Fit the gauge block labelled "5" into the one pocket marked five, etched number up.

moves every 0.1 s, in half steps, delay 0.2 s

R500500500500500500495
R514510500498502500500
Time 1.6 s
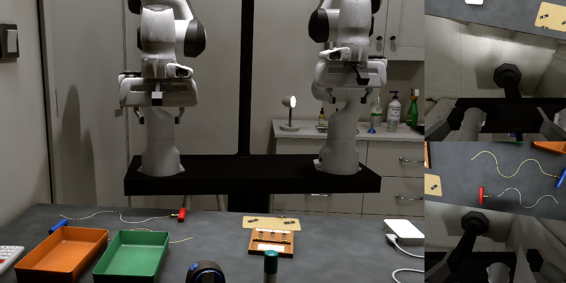C513 R469554541500600500400500492080e455467654 L601544573500600500400500492080e629464687

R536524500496504499489
R563540501494506499500
R579552500494508501484
R591558500494506501500
R593556500494506499494
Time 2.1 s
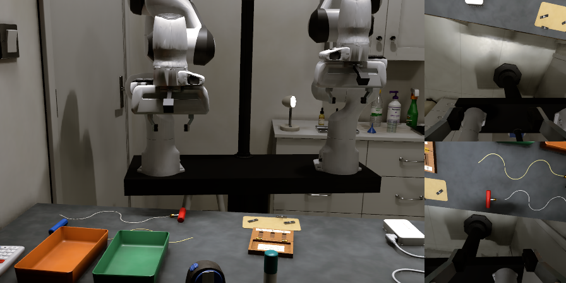C513 R482562541500600497400500497064e458468651 L601544573500600500400500492080e629464687

R591554500492506499500
R591554498492506499495
R593554500494506499500
R593554500494506499494
R593556500492504499500
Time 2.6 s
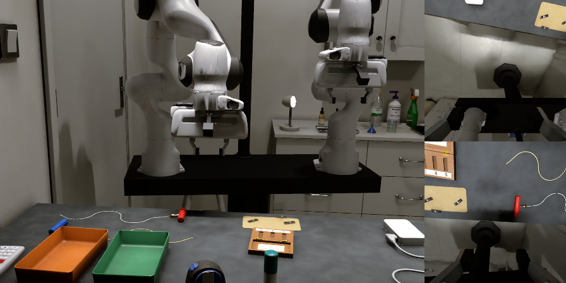C513 R507578540499600491400499504053e465473641 L601544573500600500400500492080e629464687

R593556500492504499495
R591558500492506499500
R589560501493506497500
R587564499493506497500
R583566498492506499500
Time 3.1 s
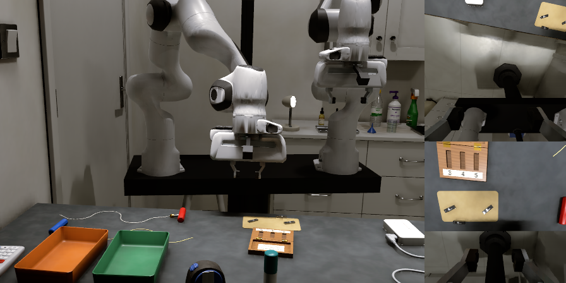C513 R535595540499599485401501510042e477483631 L601544573500600500400500492080e629464687

R573564499492506499500
R557556500492506499500
R536544498492504499500
R522530498494504499500
R510514498
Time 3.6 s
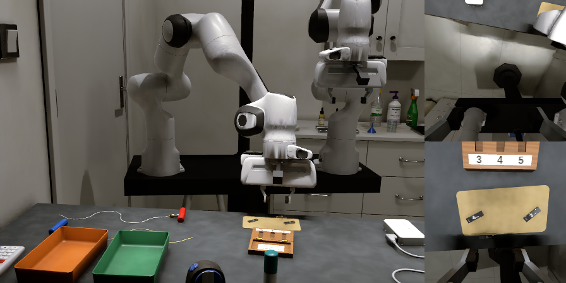C513 R551610539497598479401501516042e490495625 L601544573500600500400500492080e629464687

hold
hold
hold
hold
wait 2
R498500498
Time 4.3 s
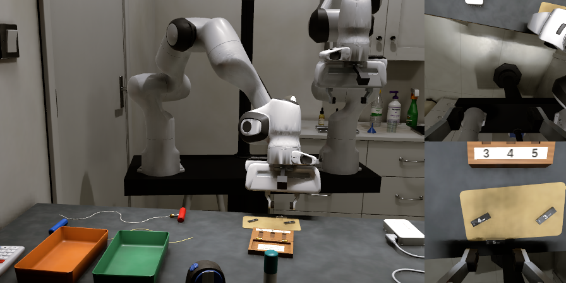C513 R552611539498597478401501517042e491497625 L601544573500600500400500492080e629464687

hold
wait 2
R500514502
R502526502
R502528502
R500518498500502500500
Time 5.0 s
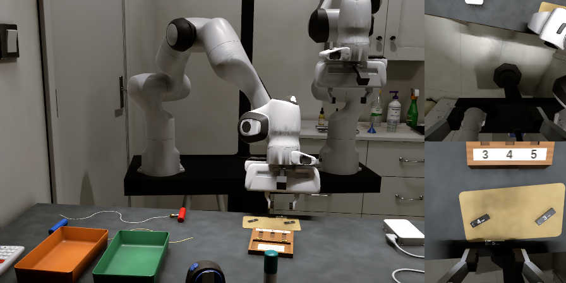C513 R551613539498598478401501517042e492498624 L601544573500600500400500492080e629464687

R500512500
R500508500
hold
hold
R500500500500500500482
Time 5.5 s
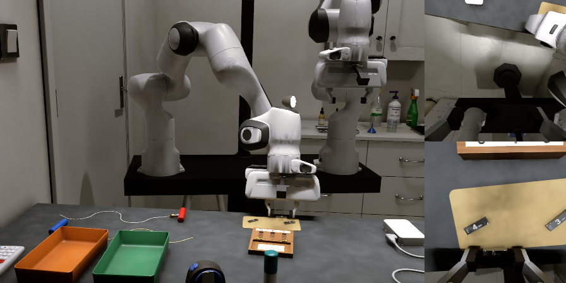C513 R552617539497598478402501518042e493500623 L601544573500600500400500492080e629464687

hold
hold
hold
hold
hold
hold
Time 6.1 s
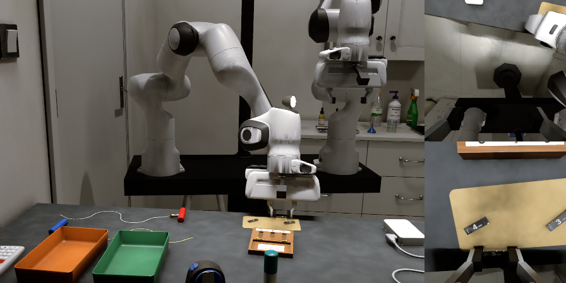C513 R552617539497598478402501518029e493500623 L601544573500600500400500492080e629464687

R500500500500500500494
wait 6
R500492500502486502500
R500484498507470505500
R494476489509466507500
R491474481509466507500
R487476474509466507500
R487480472509466507500
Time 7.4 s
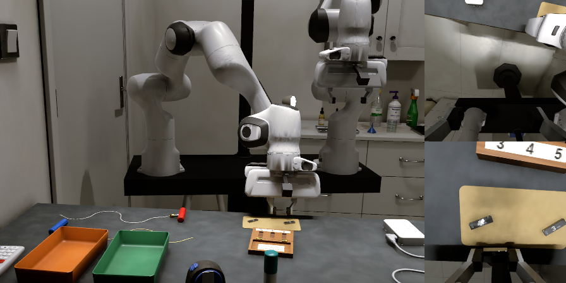C513 R551613537498599483400496492029e489499621 L601544573500600500400500492080e629464687

R485486470509466507500
R484488468509468507500
R484492466509468507500
R484494466507468505500
R482496465507468505500
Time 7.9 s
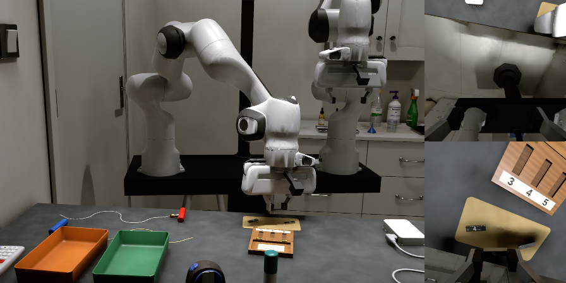C513 R546609529496600491409492459029e484502616 L601544573500600500400500492080e629464687

R484498466509466507500
R484498466507466507500
R484500466507468507500
R482502467507468507500
R482504467507466507500
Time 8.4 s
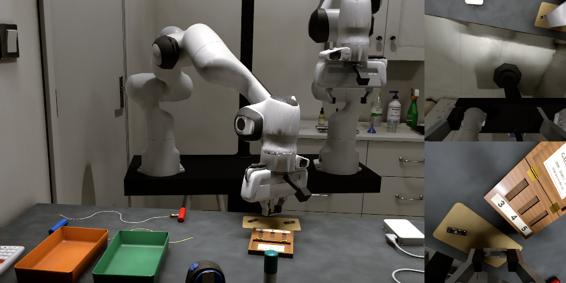C513 R541608519492600497428492431029e482510610 L601544573500600500400500492080e629464687

R484504466507466507500
R484506464507466507500
R484512466508466509500
R484514468508468509500
R490516477507468507500
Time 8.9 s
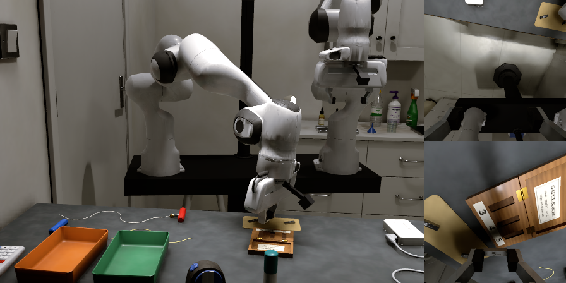C513 R537609511486599501452494412029e482521605 L601544573500600500400500492080e629464687

R493516485507468507500
R497512492505474507500
R498510498505482505500
R498504500502490502500
hold
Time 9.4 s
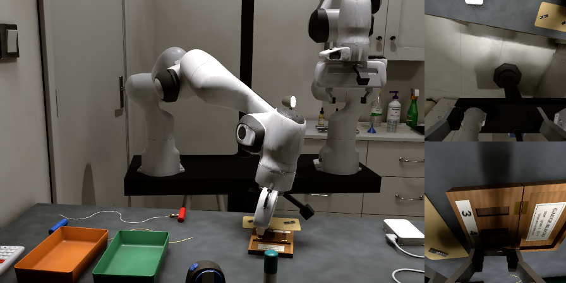C513 R534613506479598503481499402029e485532604 L601544573500600500400500492080e629464687

hold
R502498500500500500500
hold
R500500500
hold
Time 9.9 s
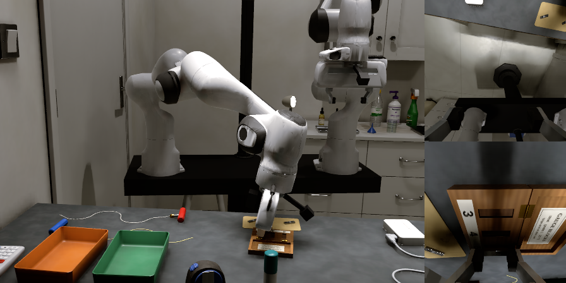C513 R535613506479598503482500402029e485532604 L601544573500600500400500492080e629464687

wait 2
R500502500500498500500
R502502498500498498500
R502504498
hold
R500504502
hold
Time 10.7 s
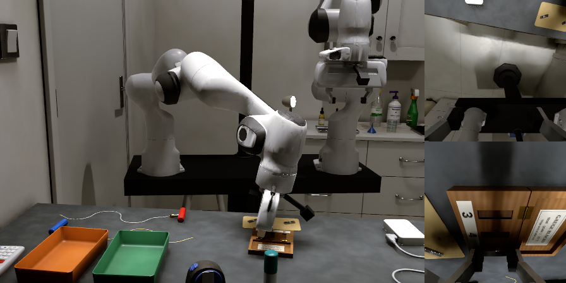C513 R535614506480598503483500401029e485533604 L601544573500600500400500492080e629464687

R500502500499500496500
R502502500499500492500
R500502498497500484500
R500502500498500476500
R498504500498500476500
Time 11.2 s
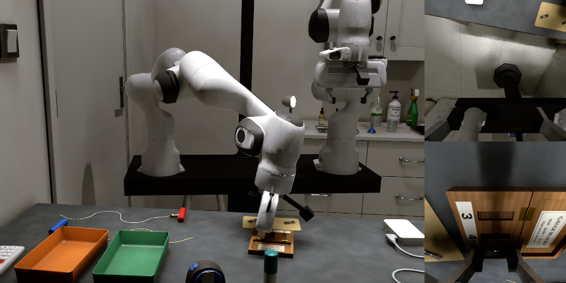C513 R535615506484599502483499401029e482529603 L601544573500600500400500492080e629464687

R500504500496500478500
hold
hold
R500502500
L500500500
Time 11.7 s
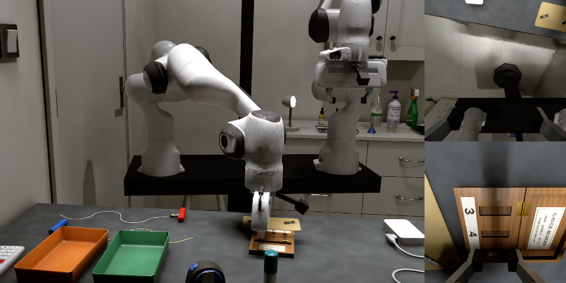C513 R535615506500600500483500401029e476523603 L601544573500600500400500492080e629464687

hold
R500500500
R498498500500500498510
R500498500500500498509
hold
R500502500
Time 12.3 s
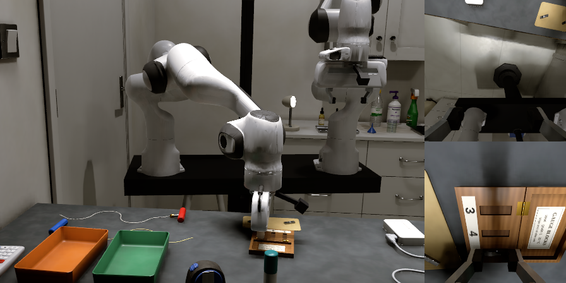C513 R535615506501600499483500401039e476523603 L601544573500600500400500492080e629464687

R498498500
R498482500
R502462500
R503434504
R502416512
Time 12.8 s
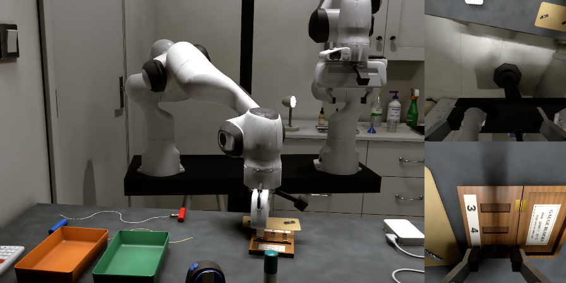C513 R535611506501600499483500401038e475521603 L601544573500600500400500492080e629464687

R503414518
R503432520
R502464514502500502500
hold
R500502500
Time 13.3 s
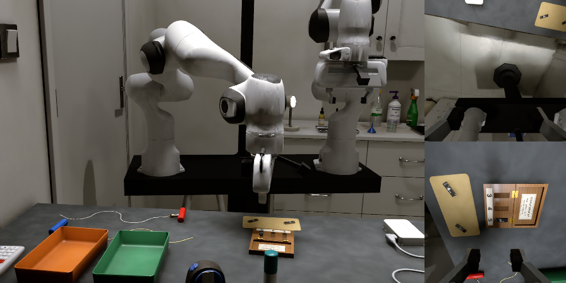C513 R535592510501600499483499401038e473508608 L601544573500600500400500492080e629464687

hold
hold
hold
hold
hold
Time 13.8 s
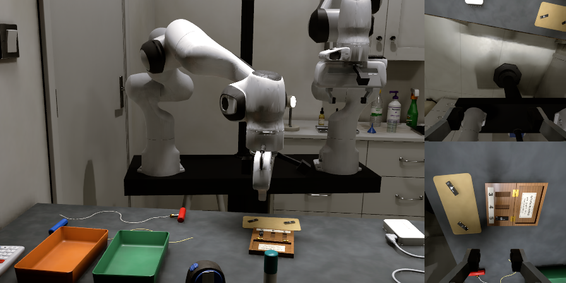C513 R535592510501600500483500401038e473508608 L601544573500600500400500492080e629464687

hold
hold
hold
hold
hold
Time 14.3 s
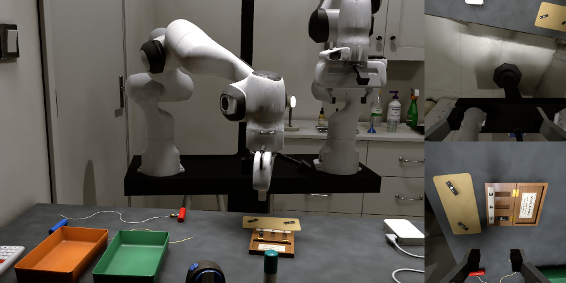C513 R535592510501600500483500401038e473508608 L601544573500600500400500492080e629464687

done
